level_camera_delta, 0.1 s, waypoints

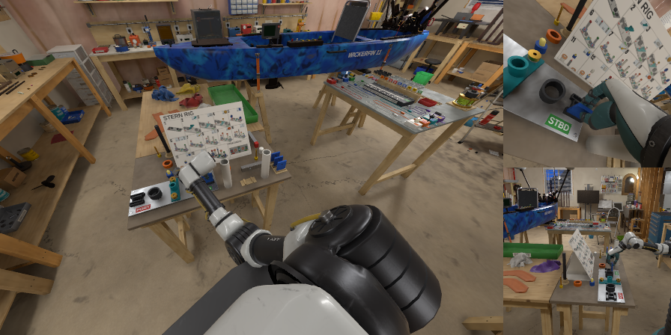R -216 615 521, 2 100 5, -35 -4 94, 4, tips 15 37 124, 25 55 126, 7 55 125, -10 43 56, -22 42 51. Base. Head -41 47. Camera 1546, 0 73 68, 100 0 0

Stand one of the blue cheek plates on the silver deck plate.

R500502500500500500498t500499500i500500500m500500500r500500500l500500500 B500500500 E501500
